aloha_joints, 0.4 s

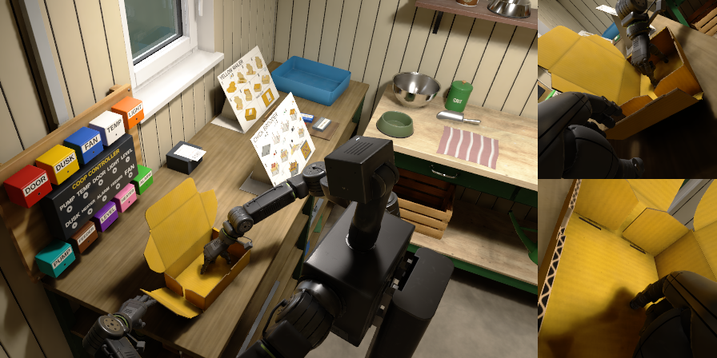R joints 67 32 -97 90 70 -35 0, 508 -25 11, 1 1 -100, 46 89 1, 60, tips 13 -11 102, 13 87 104, 5 37 62, -8 33 56, -18 32 50. L joints 25 63 -25 92 110 -68 -65, 484 308 126, 8 -22 -97, -34 91 -24, 50, tips 13 -36 104, 19 -100 99, 3 -98 103, -11 -88 99, -22 -75 87. Torso joints 795. Base. Camera -116 712 1210, 39 -66 -64, -83 -55 6
[0.438, 1.095, -0.431, 1.604, 1.922, -1.179, -1.132, 0.63, 0.013, -0.036, 0.104, 0.019, -0.100, 0.099, 0.003, -0.098, 0.103, -0.011, -0.088, 0.099, -0.022, -0.075, 0.087, 1.175, 0.562, -1.684, 1.576, 1.224, -0.603, -0.009, 0.75, 0.013, -0.011, 0.102, 0.013, 0.087, 0.104, 0.005, 0.037, 0.062, -0.008, 0.033, 0.056, -0.018, 0.032, 0.050, 0.795, 0.000, 0.000, 0.000]

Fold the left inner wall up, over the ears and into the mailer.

[0.445, 1.091, -0.434, 1.598, 1.919, -1.184, -1.131, 0.66, 0.013, -0.036, 0.104, 0.019, -0.101, 0.099, 0.003, -0.103, 0.102, -0.012, -0.099, 0.098, -0.024, -0.085, 0.086, 1.163, 0.554, -1.691, 1.556, 1.227, -0.595, -0.019, 0.56, 0.015, -0.006, 0.103, 0.013, 0.075, 0.106, 0.005, 0.037, 0.062, -0.008, 0.033, 0.056, -0.018, 0.032, 0.051, 0.794, 0.000, 0.000, 0.000]
